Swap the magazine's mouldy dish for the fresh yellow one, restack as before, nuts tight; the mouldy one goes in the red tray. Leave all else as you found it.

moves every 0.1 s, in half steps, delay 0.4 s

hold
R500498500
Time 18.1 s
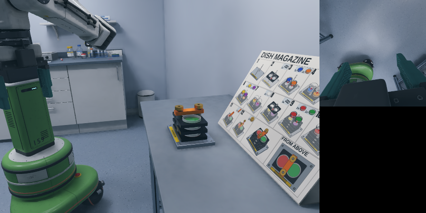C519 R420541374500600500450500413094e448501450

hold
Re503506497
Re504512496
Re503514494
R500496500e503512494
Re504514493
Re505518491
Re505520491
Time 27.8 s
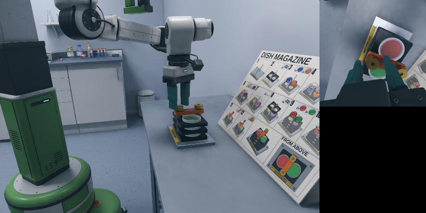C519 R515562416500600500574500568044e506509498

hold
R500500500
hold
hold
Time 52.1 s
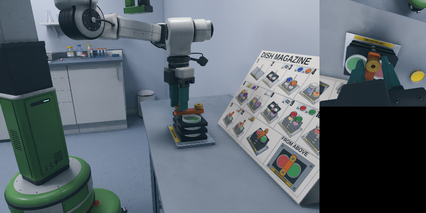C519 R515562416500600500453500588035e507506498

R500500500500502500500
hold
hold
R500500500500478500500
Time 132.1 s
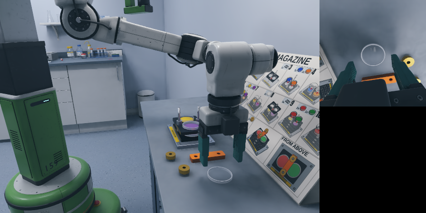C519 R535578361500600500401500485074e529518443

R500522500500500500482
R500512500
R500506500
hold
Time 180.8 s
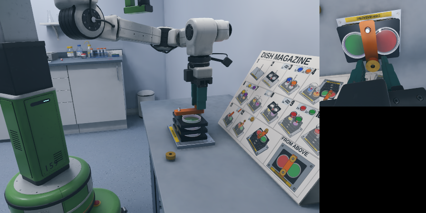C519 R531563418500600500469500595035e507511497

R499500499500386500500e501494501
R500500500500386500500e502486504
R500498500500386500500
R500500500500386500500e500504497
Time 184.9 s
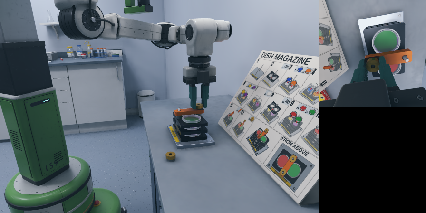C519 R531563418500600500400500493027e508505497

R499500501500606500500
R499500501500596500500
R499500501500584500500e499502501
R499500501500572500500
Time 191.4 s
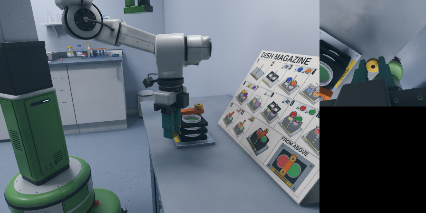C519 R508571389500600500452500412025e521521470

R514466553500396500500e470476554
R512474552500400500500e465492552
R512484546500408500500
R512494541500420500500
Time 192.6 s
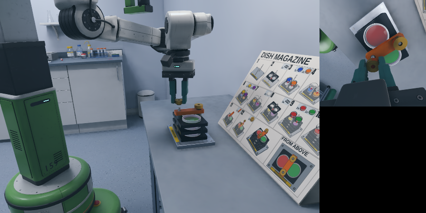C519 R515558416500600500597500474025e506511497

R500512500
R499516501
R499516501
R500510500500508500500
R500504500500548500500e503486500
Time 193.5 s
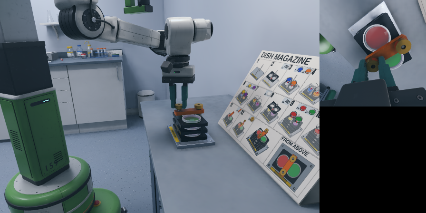C519 R515562416500600500596500472025e505513498

R500500500500616500500
R499500499500616500500
R499500499500618500500e503496497
R499500499500616500500e500506500
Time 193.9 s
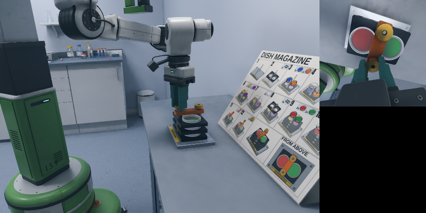C519 R515562416500600500549500413025e507508498

R499500499500614500500
R500500500500614500500e500502500
R500500500500614500500
R500500500500614500500e500504500
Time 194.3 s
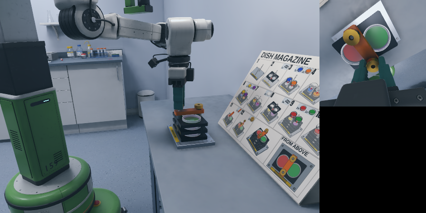C519 R515562416500600500465500406025e507505498

R500500500500614500500
R500500500500614500500e500502500
R500500500500614500500
R500500500500614500500e499504501
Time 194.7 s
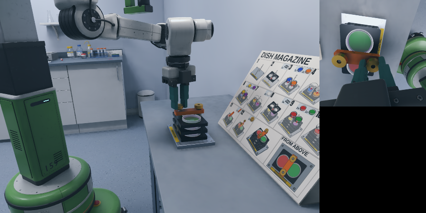C519 R515562416500600500407500464025e507506498

R500500500500614500500
R500500500500612500500e499506501
R500500500500612500500
R500498500500614500500e500500500
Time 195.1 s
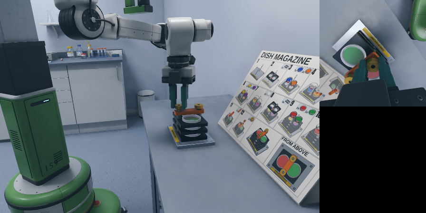C519 R515562416500600500412500547025e507506498

R500498500500614500500
R500498500500614500500e500498500
R501498501500614500500e499500501
R500498500500604500514
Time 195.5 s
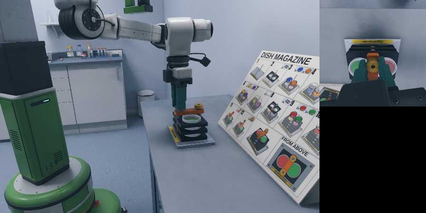C519 R515562416500600500476500597025e507506498

R500498500500562500510
hold
R500498500500502500500
hold
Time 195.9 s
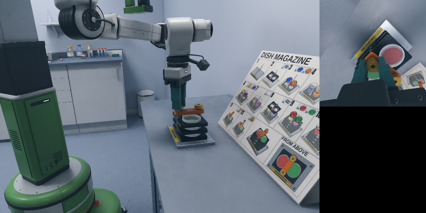C519 R515562416500600500557500582025e507506498

R500500500
R500500500500488500500
R500500500500446500500
R500500500500404500500
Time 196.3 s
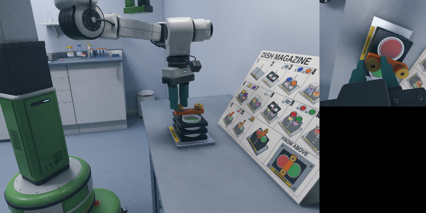C519 R515562416500600500577500563035e507505498

R500500500500386500500
R500500500500384500500
R500500500500382500500
R499500499500382500500e497522497
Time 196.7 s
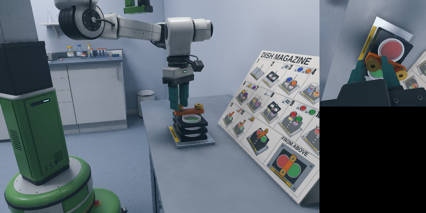C519 R515562416500600500566500576035e507506498

R499500499500382500500
R500498500500382500500
R500498500500382500500
R500500500501384501500
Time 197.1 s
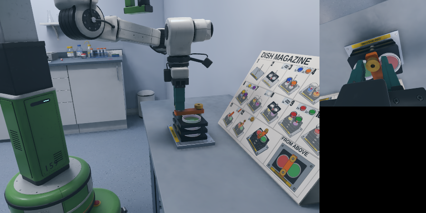C519 R515562416500600500485500599035e506512498

R500500500501386501500e497520494
R500500500500386500500e501490501
R500500500501386499500
R500500500500384500500e499506499
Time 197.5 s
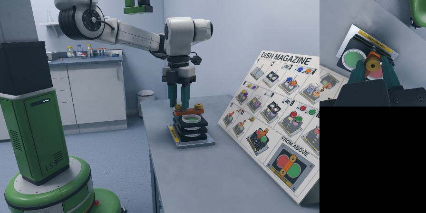C519 R515562416500600500414500552035e505518497

R499500499500386500500e501492501
R499500501500388500500
R500500500500388500500e499506499
R500498500500386500500e503490503
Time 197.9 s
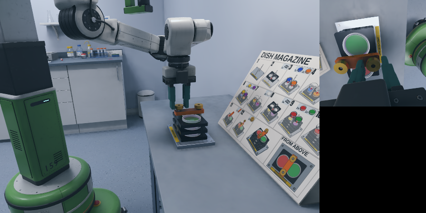C519 R515562416500600500405500469035e505520496

R500498500500388500500
R500500500500388500500e499508499
R500500500500388500500e503490503
R500500500500388500500e501494501
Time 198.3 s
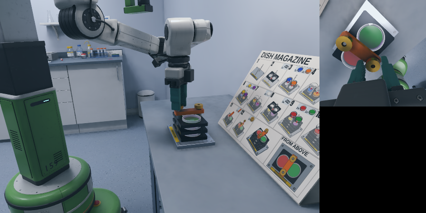C519 R515562416500600500460500408035e504520496

R499500499500386500500
R499498499500384500482
R500498500500410500500e496520496
R500500500500448500500e500496503
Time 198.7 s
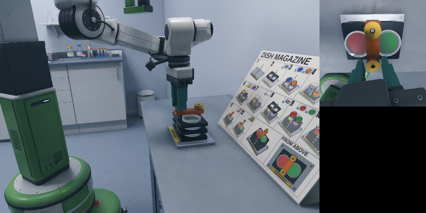C519 R515562416500600500542500409035e505519496

R499500501500478500500
hold
hold
hold
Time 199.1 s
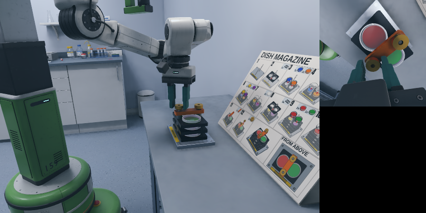C519 R515562416500600500594500465035e504524495

hold
hold
R500500500500548500500e504482504
R500500500500598500500
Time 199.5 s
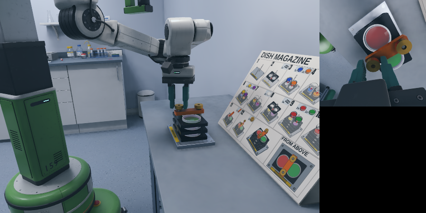C519 R515562416500600500597500475028e504523495

R500500500500618500500
R500500500500620500500e507466507
R500500500500620500500
R500500500500618500500
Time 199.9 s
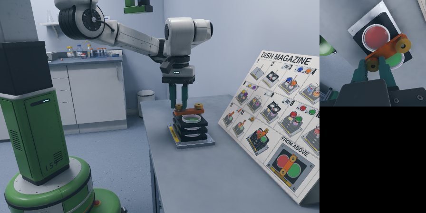C519 R515562416500600500592500462026e504521496

R500500500500618500500e506468503
R500500500500620500500
R500500500500620500500
R500500500500620500500
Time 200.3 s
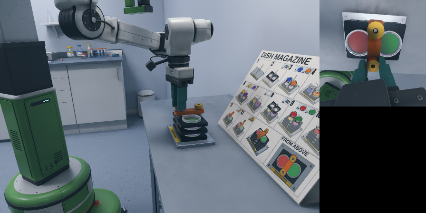C519 R515562416500600500529500404026e506515497

R500500500500618500500e504474501
R500500500500614500500e501488501
R500500500500612500500
R500500500500614500500e499504501
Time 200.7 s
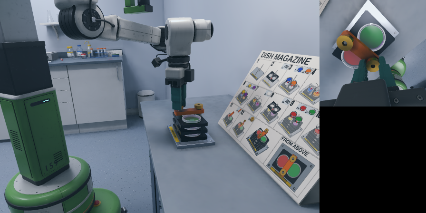C519 R515562416500600500444500417026e507509498

R500500500500614500500
R500500500500614500500e500504497
R500500500500614500500
R500500500500614500500e499504501
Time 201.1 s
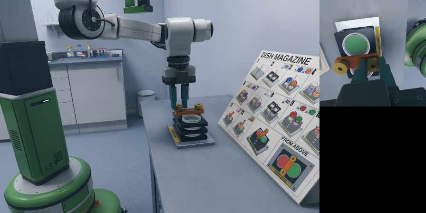C519 R515562416500600500401500489026e507506498

R500500500500614500500
R500500500500614500500
R500500500500612500500e500500500
R500500500500612500500
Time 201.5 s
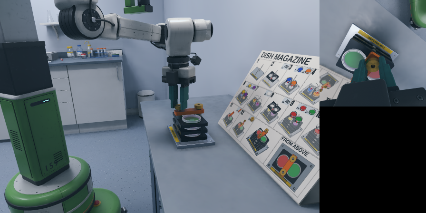C519 R515562416500600500426500567026e507506498

R500500500500614500500e500506497
R500500500500614500500
R500500500500596500515e500506497
R500500500500554500509
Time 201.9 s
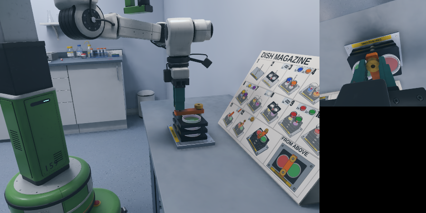C519 R515562416500600500501500600026e507505498

hold
hold
hold
hold
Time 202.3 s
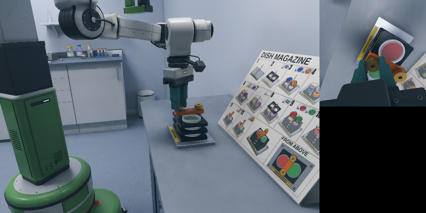C519 R515562416500600500573500569026e507506498

R500500500500482500500
R500500500500436500500
R500498500500398500500
R500498500500382500500
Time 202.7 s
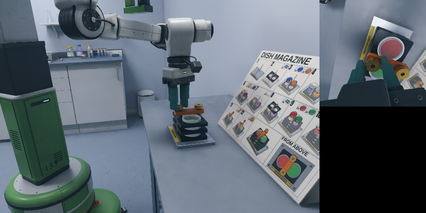C519 R515562416500600500577500563035e507506498

R500500500501380499500
R499500499501380499500
R499500499500382500500
R500500500500382500500
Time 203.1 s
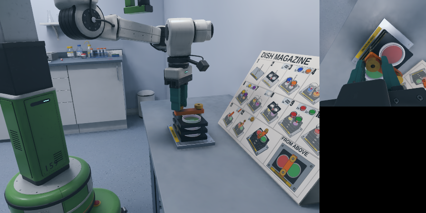C519 R515562416500600500545500589035e506509498

R500500500500380500500
R500500500500380500500e494528495
R500500500500382500500
R500500500501384501500e501506496
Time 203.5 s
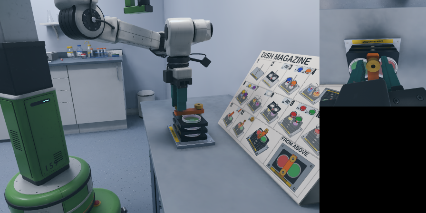C519 R515562416500600500459500591035e505516497

R500498500500386500500e501494501
R500498500500386500500
R499500499500386500500e501496501
R499500499500384500500e503494500
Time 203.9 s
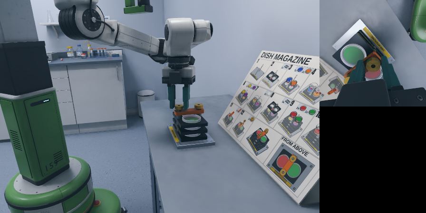C519 R515562416500600500403500525035e504523496

R499498501500384500500e497510497
R500500500500384500500e500500500
R500500500500384500500e501498499
R500500500500386500500e500502500
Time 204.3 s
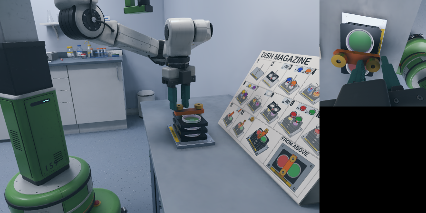C519 R515562416500600500417500444035e504523495

R500500500499388501500e499496504
R500498500500386500500
R500498500500386500500e501498499
R499500499500386500500e502494504
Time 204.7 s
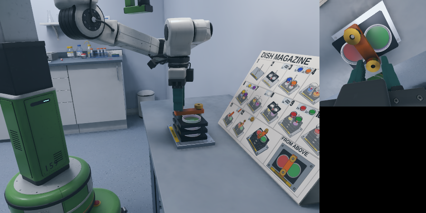C519 R515562416500600500490500401035e504523495

R499500501500386500482
R500500500500420500500
R500498500500468500500
R500500500500494500500
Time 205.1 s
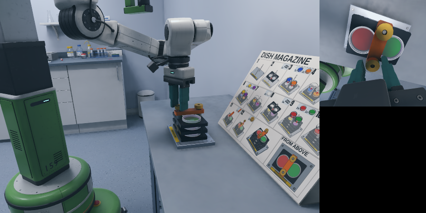C519 R515562416500600500568500426035e504523495

hold
R500500500
R500500500500504500500
R500500500500540500500e504482504
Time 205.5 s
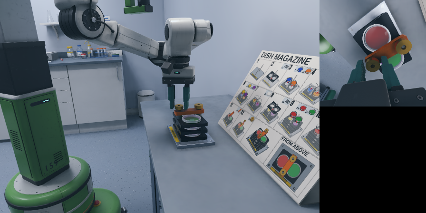C519 R515562416500600500597500475032e503526494

R500500500500586500500
R500500500500610500500e507464510
R500500500500616500500
R500500500500618500500
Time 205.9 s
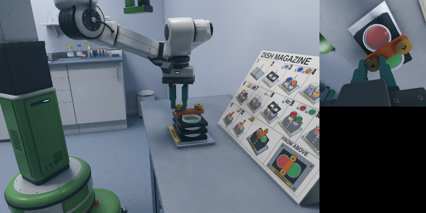C519 R515562416500600500596500474027e503526494

R500500500500618500500e507466507
R500500500500618500500
R500500500500618500500
R500500500500618500500e504472504
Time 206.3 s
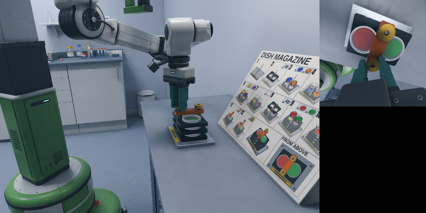C519 R515562416500600500554500416027e505519496

R500500500500618500500
R500500500500618500500
R500500500500618500500e504476501
R500500500500616500500
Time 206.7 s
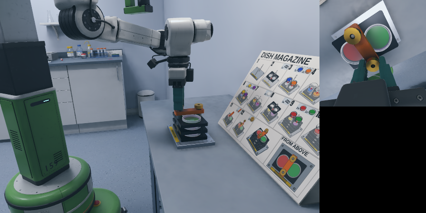C519 R515562416500600500470500405027e506512497

R500500500500614500500e501494499
R500500500500612500500
R500500500500612500500e499504501
R500500500500612500500
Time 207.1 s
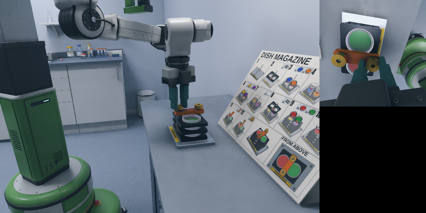C519 R515562416500600500407500463027e507507498

R500500500500612500500e499504501
R500500500500612500500
R500500500500612500500e500504497
R500500500500612500500
